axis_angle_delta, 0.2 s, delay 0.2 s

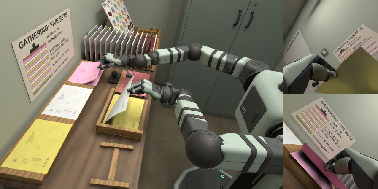R 782 -223 78, 70 4 -71, 71 4 70, 0, tips 13 35 105, 14 45 106, 5 37 57, -8 35 51. L 590 7 146, 86 1 -50, -49 -21 -84, 0, tips 12 -32 106, 14 -43 105, 5 -37 58, -8 -35 51. Base. Camera 513 591 610, 4 -78 -63, -98 -14 11

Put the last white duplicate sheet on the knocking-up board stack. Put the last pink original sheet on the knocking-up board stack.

right position: -0.1 0.0 0.0; thumb: 0.1 0.8 -0.3; index: 0.1 -0.9 -0.3; middle: 0.0 0.0 0.0; ring: 0.0 0.0 0.0
left position: -4.2 0.5 -7.0; rotation: 0.15 0.95 -0.27 5.8; gripper: 0.0; thumb: 0.1 -0.8 -0.2; index: 0.1 0.7 -0.3; middle: 0.0 0.0 0.0; ring: 0.0 0.0 0.0
base: 0.0 0.0 0.0
